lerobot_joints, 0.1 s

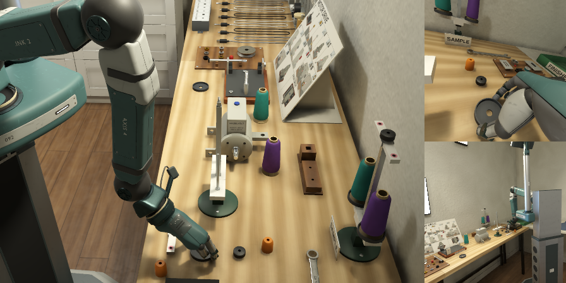R joints -17 64 123 -49 34, 490 162 17, 6 37 -93, 99 -17 0, 36, tips 16 9 124, 16 77 125, 6 44 64. Torso joints 762. Base. Camera 914 -401 848, -46 65 -60, 81 58 0
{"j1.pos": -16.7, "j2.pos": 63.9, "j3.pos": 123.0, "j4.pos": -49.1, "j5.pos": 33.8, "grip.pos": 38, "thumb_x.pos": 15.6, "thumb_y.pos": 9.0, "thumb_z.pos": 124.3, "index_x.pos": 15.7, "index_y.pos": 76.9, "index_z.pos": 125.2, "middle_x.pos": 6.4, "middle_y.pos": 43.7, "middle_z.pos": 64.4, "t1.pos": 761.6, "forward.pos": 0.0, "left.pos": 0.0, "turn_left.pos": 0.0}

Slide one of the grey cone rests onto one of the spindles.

{"j1.pos": -16.7, "j2.pos": 62.2, "j3.pos": 124.1, "j4.pos": -48.5, "j5.pos": 33.8, "grip.pos": 22, "thumb_x.pos": 16.1, "thumb_y.pos": 22.3, "thumb_z.pos": 123.5, "index_x.pos": 16.6, "index_y.pos": 65.0, "index_z.pos": 123.3, "middle_x.pos": 6.3, "middle_y.pos": 44.7, "middle_z.pos": 62.9, "t1.pos": 761.7, "forward.pos": 0.2, "left.pos": 0.0, "turn_left.pos": 0.0}
